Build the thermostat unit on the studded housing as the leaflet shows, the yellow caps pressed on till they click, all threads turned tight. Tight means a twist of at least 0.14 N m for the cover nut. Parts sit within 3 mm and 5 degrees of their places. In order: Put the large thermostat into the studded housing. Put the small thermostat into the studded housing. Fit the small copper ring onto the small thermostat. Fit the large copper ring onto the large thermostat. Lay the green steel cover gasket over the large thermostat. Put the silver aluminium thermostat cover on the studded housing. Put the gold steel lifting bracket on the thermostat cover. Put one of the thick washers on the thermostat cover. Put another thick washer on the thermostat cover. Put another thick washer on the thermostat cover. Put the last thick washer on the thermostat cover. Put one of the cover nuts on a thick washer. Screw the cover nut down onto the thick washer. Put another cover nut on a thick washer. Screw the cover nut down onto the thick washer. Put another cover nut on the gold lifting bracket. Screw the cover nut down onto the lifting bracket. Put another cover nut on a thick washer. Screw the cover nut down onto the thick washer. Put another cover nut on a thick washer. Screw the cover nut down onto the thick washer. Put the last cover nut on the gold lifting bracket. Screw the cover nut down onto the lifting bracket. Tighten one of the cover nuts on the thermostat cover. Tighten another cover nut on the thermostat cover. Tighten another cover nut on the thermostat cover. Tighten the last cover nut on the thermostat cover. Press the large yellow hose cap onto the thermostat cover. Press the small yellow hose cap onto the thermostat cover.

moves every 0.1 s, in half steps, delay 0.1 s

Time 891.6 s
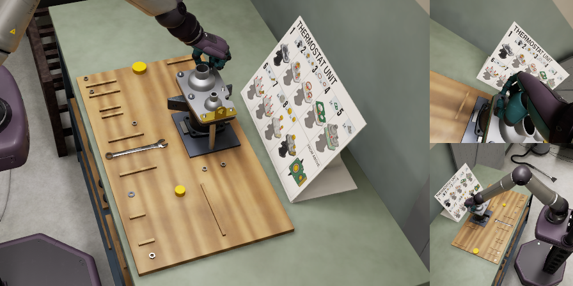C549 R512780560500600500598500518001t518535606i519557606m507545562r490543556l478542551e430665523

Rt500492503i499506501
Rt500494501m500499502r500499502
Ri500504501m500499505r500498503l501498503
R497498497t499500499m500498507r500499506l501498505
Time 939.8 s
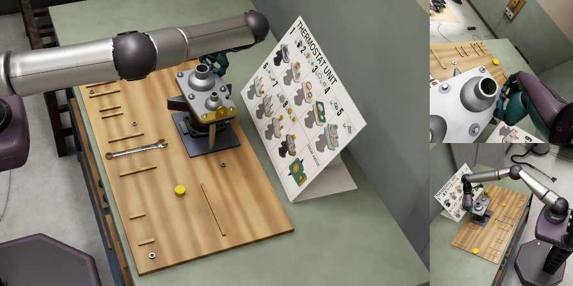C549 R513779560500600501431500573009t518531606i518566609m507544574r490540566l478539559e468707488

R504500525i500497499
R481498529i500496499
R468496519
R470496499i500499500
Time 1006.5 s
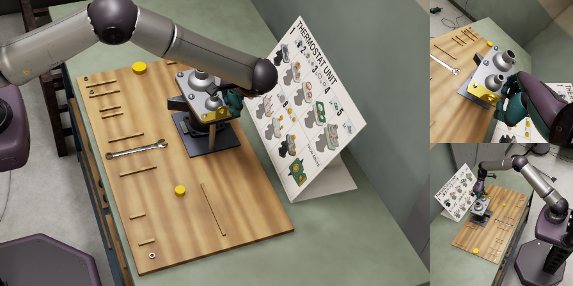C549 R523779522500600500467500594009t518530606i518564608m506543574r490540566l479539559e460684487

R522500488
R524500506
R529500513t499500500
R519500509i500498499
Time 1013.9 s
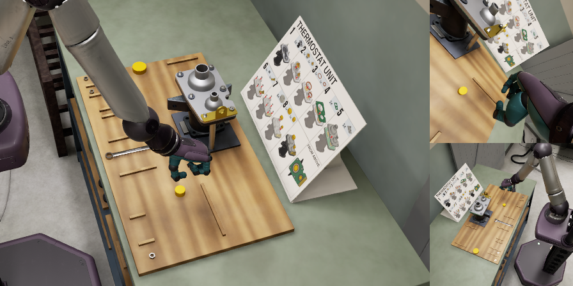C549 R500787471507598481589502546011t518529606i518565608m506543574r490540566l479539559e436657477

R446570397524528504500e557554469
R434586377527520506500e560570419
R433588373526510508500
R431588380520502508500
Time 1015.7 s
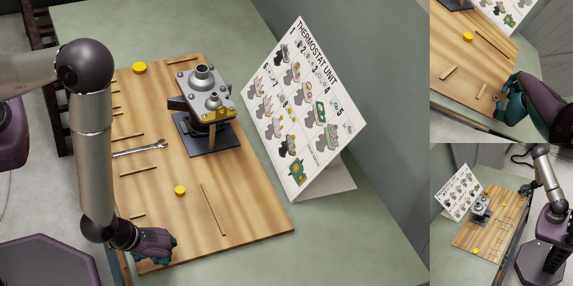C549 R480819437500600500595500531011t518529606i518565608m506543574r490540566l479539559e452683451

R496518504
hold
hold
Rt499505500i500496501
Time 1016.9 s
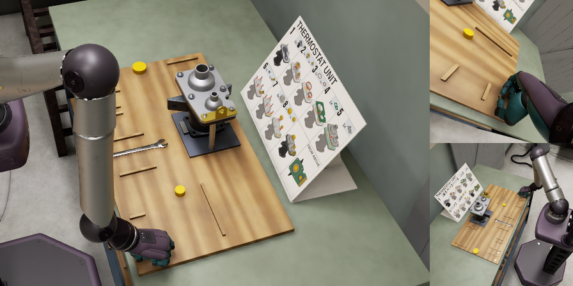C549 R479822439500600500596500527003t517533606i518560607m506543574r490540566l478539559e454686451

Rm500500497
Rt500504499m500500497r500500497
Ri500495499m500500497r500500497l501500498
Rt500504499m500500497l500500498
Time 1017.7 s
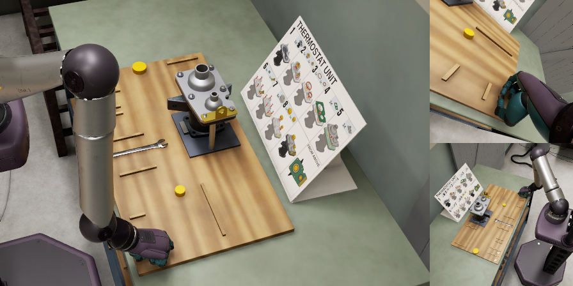C549 R479822439500600500596500528002t517534606i518559608m506543566r491540560l479539554e454686451

Ri501494498m500501498r499501498l500501498
hold
R497490503500502500500
R499466510500504500500m500501498r500501499l500501499
R504436525500512500500
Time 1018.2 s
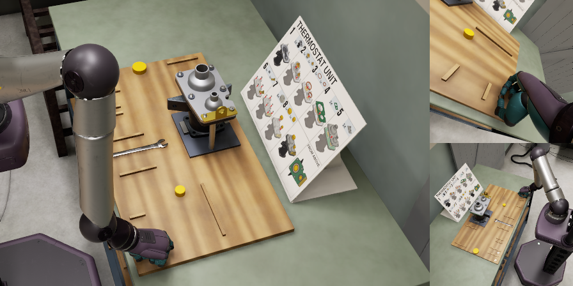C549 R479822439500600500596500527002t517534606i518558608m506544564r490541557l479541552e454686451

R507408542501520501500
R510386559507534504500t501505498r500501499e437386561
R513368570514546508500
R515362577522554512500
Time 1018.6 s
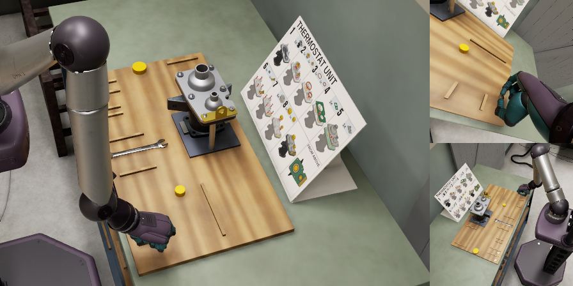C549 R480807446499600502599501514002t517534606i518558608m506545562r490542556l478542551e445668461

R514364576524558515500
R513376573523558516500e371404524
R513402562516550515500e391430507
R511428552510540512500e416456487
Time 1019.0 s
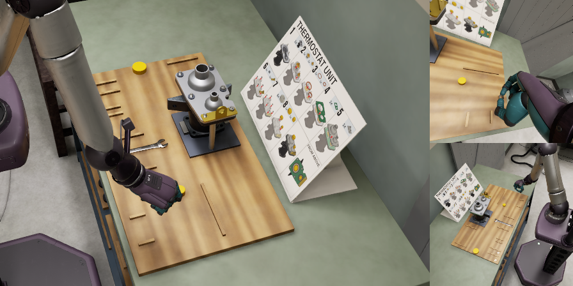C549 R483785459494598517598509482002t518534606i518558608m506545562r490542556l478542551e424650468

R511448546505534510500e435476464
R513454545503532508500e445486454
R511456549503532508500e459490467
R512462575499540510500e483492509
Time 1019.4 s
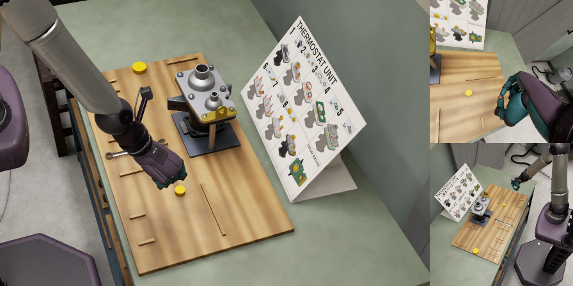C549 R485775467492597521592515463002t518534606i518558608m506545562r490542556l478542551e415647462

R517470607495550511500e514496546
R525480639486560509500e546508568
R530488658478568506500e579524583
R532498667472572501500e606546597
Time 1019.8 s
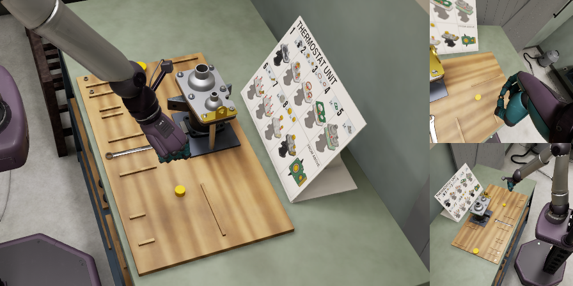C549 R488771481492597521579519442002t518534606i518558608m506545562r490542556l478542551e416646468

R532504673467572497500
R531512672470564494500
R528516666476556494500
R523522645484544496500
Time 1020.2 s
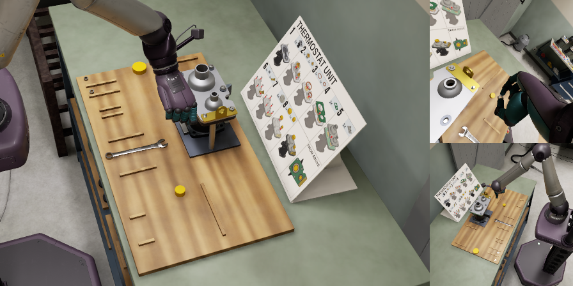C549 R495772512498600505546505411002t518534606i518558608m506545562r490542556l478542551e439659490

R518526618493532499500
R514526582497520500500
R508516544
hold
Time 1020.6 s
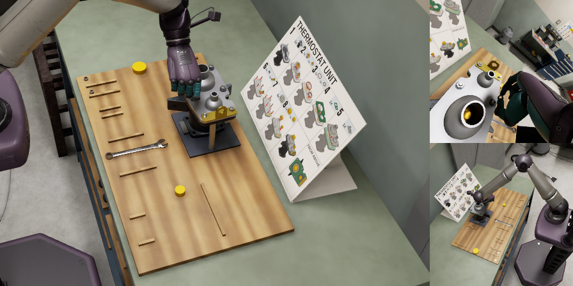C549 R498775531500600500530500405002t518534606i518558608m506545562r490542556l478542551e446668501

hold
hold
hold
hold
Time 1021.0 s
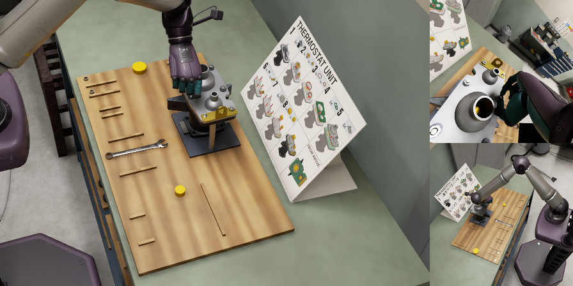C549 R499776533500600500529500404003t518534606i518558608m506545562r490542556l478542551e447670503

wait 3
R498500496500502500500
R496500493501502499500
R497502492
R497502494
R500504497
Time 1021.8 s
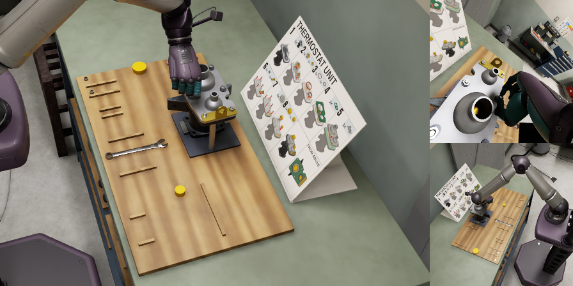C549 R498777532500600500528500404003t518534606i518558608m506545562r490542556l478542551e447670503

R499506499
R499506499
R499506499
R500504497i501494496r500501500
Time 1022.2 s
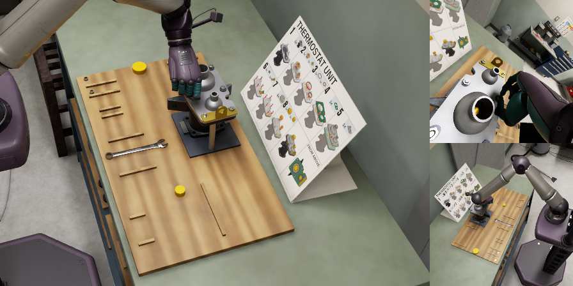C549 R498778532501600500528500404002t518534606i518558608m506545562r490542556l478542551e447670503

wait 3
R499500499
hold
R497496500500500503500
R497492500
hold
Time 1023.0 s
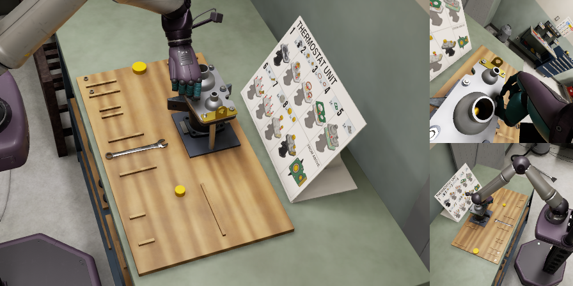C549 R498778532500600500528500404003t517534606i518558608m506545562r490543556l478542551e447670503

hold
hold
hold
R500498497t500504499i500498501
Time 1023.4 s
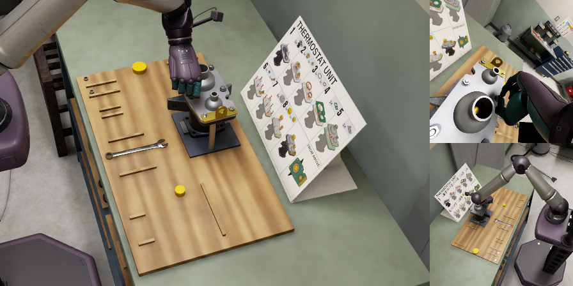C549 R498777533499600500528500404000t518538605i519553605m506545562r490543556l478542551e447670503

Ri500499501
Rt499491503i498511503m500499512r500497510l501498509
hold
hold
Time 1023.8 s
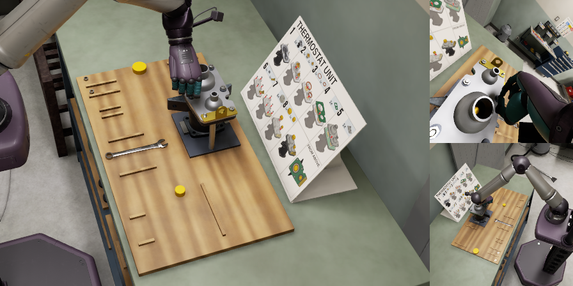C549 R498777532499600500528500404004t517533607i518560608m506543571r490540563l479539557e447670503

Rt500497500m500500502r500500502l500500502
Ri500501500m500500501r500500501
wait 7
R494508486500500497500
R488518478500496497500
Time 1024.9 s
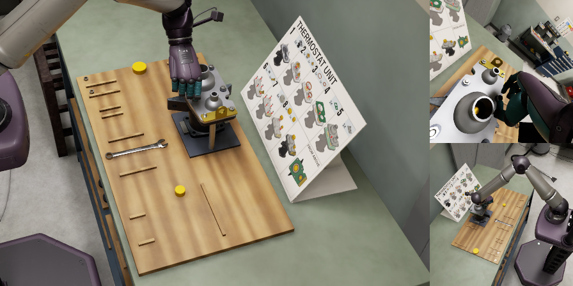C549 R498777532499600500528500404009t517530607i518564608m506544574r490540566l479539559e447670503

R495518479500484497500
R507510490500470500500
R523504497500460500500
R527500503500458500500t500501499
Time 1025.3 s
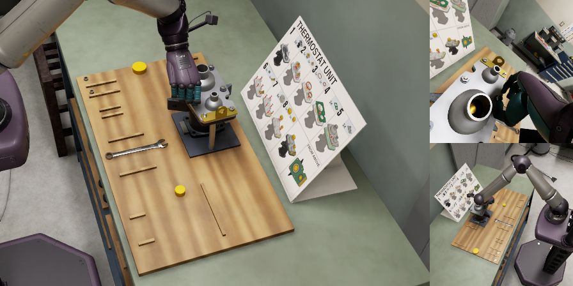C549 R498779531500600500538500407010t517529607i518564608m506544574r490540566l479539559e447669502

R512500517500470500500
R491498530
R477498522500494500500t500502499
R472498506
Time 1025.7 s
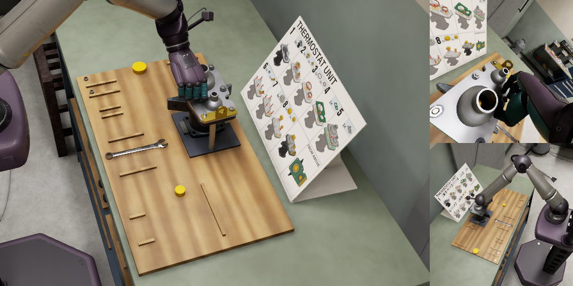C549 R499780534500600500552500415009t518530606i518564608m506544574r490540566l479539559e446668502

R471498490t500501500
R471500484t500499500
R488500472t500499500
R507498463i500497499
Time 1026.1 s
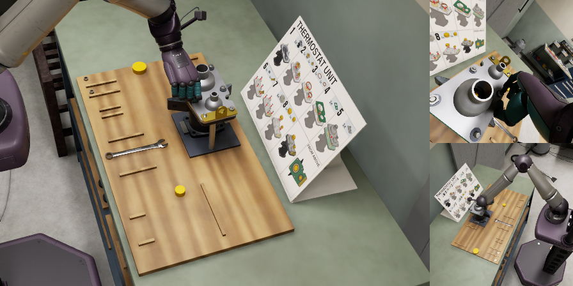C549 R496780533500600500552500415009t518531606i518566608m506544574r490540566l479539559e445667501

R523498472
R525498491i500499500
R526498505
R526498511t501501500
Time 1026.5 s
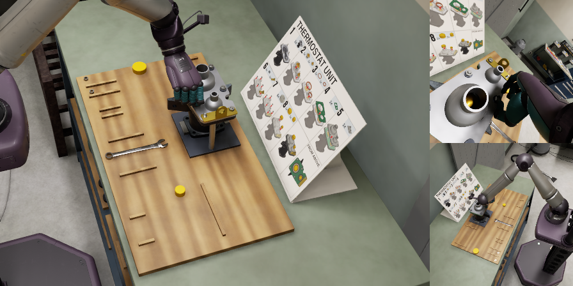C549 R498780530500600500553500415010t515529607i518563608m506544574r490540566l479539559e445667499

R513498524t503501500
R495498531t503502499
R477500522t502502499
R472498504t500501500
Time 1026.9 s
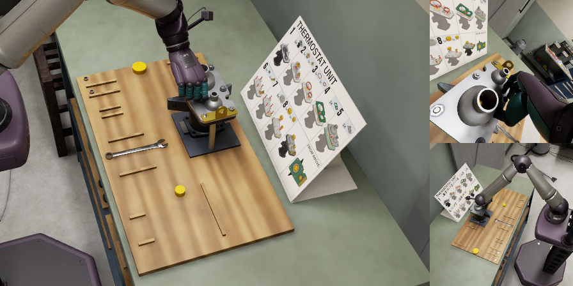C549 R499780535500600500552500415008t518530606i518563608m506544574r490540566l479539559e446669502

R471498490
R471500484t499500500i500499499
R486500474
R507498463
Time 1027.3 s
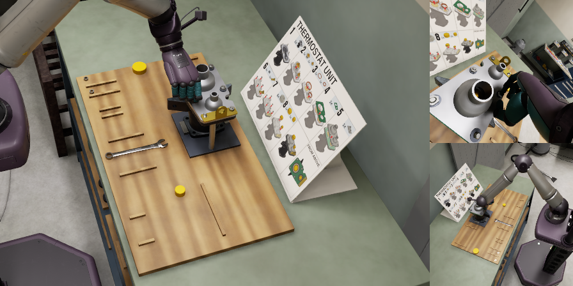C549 R495780532500600500552500415009t518531607i518564608m506544574r490540566l479539559e445666501

R523498472
R525498491
R524498506
R526498511
